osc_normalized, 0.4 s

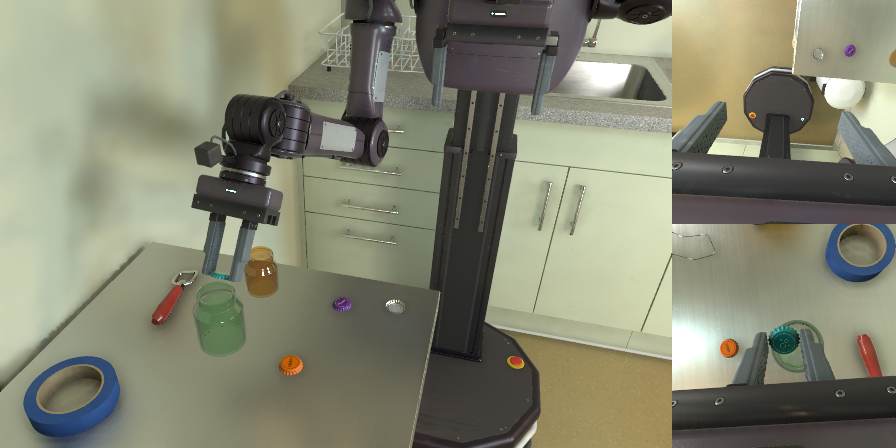R 603 -314 136, 57 -6 -82, -9 -100 1, 31. L 444 -2 350, 0 0 -100, 0 -100 0, 110. Camera 1126 1 585, -81 -24 -54, -28 96 -1

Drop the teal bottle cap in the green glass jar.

[-0.022, -0.085, -0.116, 0.031, -0.002, -0.065, 0.48, 0.000, 0.000, 0.000, 0.000, 0.000, 0.000, -1.00]
